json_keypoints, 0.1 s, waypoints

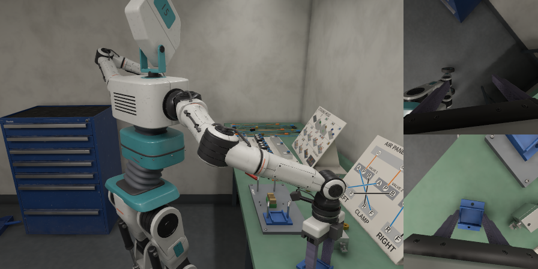R 112 -707 15, 0 0 -100, 99 -11 0, 68. L 345 369 210, 0 0 -100, 98 17 0, 128. Base. Camera -550 -954 602, 65 70 -29, 73 -68 -2
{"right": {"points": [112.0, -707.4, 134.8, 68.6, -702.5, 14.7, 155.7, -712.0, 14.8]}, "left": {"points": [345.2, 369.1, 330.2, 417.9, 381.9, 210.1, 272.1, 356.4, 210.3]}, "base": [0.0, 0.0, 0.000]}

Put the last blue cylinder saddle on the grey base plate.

{"right": {"points": [115.5, -702.1, 154.8, 78.3, -698.2, 34.7, 153.4, -705.9, 34.9]}, "left": {"points": [345.3, 368.7, 329.8, 418.3, 381.7, 209.8, 272.5, 356.1, 209.7]}}
